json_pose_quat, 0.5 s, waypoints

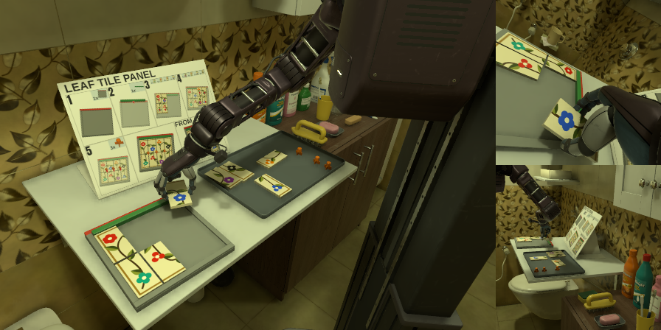R 411 -126 66, 0 0 -100, 94 35 0, 45, tips 12 10 104, 20 68 106, 5 69 105, -9 35 48, -18 34 43. Base. Camera 229 502 577, 3 -83 -55, -100 -7 5
{"arm": {"position": [0.411, -0.126, 0.066], "rotation": [0.001, -0.569, -0.822, 0.001], "gripper": 0.045, "thumb": [0.012, 0.010, 0.104], "index": [0.020, 0.068, 0.106], "middle": [0.005, 0.069, 0.105], "ring": [-0.009, 0.035, 0.048], "little": [-0.018, 0.034, 0.043]}, "base": [0.000, 0.000, 0.000]}

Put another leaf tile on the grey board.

{"arm": {"position": [0.460, -0.042, 0.050], "rotation": [-0.002, -0.413, -0.911, 0.000], "gripper": 0.030, "thumb": [0.014, 0.026, 0.102], "index": [0.019, 0.060, 0.104], "middle": [0.006, 0.061, 0.104], "ring": [-0.008, 0.034, 0.048], "little": [-0.018, 0.034, 0.044]}}
